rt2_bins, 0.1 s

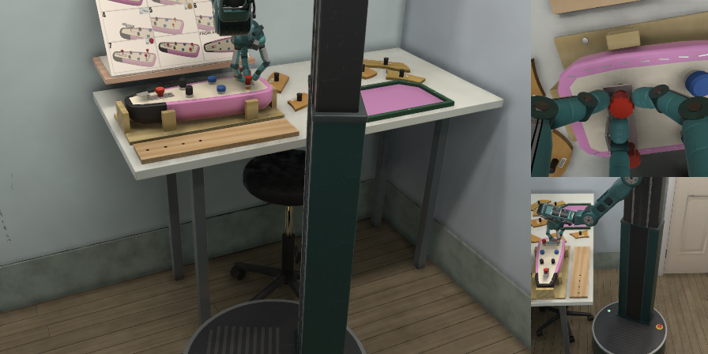R 91 -457 924, 0 0 -100, 97 -24 0, 24, tips 0 -20 150, 20 11 152, -16 10 152. Base. Camera 8 1238 1549, 2 -87 -49, -100 -2 1

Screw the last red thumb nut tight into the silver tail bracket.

0 128 128 127 128 128 164 212 128 128 128 128 128 128 128 128 128 128 128 128
